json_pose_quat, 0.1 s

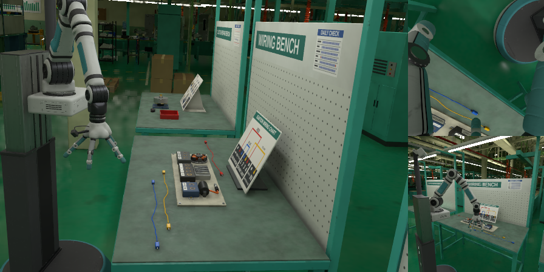R 364 -331 1000, 0 0 -100, 0 100 0, 158, tips 0 -90 147, 113 -36 129, 53 73 147, -53 73 147, -113 -36 129. Base. Camera 895 -1758 1531, -8 96 -27, 99 10 6
{"arm": {"position": [0.364, -0.331, 1.000], "rotation": [0.001, 0.000, -1.000, -0.001], "gripper": 0.158, "thumb": [0.000, -0.090, 0.147], "index": [0.113, -0.036, 0.129], "middle": [0.053, 0.073, 0.147], "ring": [-0.053, 0.073, 0.147], "little": [-0.113, -0.036, 0.129]}, "base": [0.000, 0.000, 0.000]}

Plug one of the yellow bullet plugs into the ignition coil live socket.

{"arm": {"position": [0.364, -0.331, 0.981], "index": [0.113, -0.036, 0.130], "little": [-0.113, -0.036, 0.130]}}
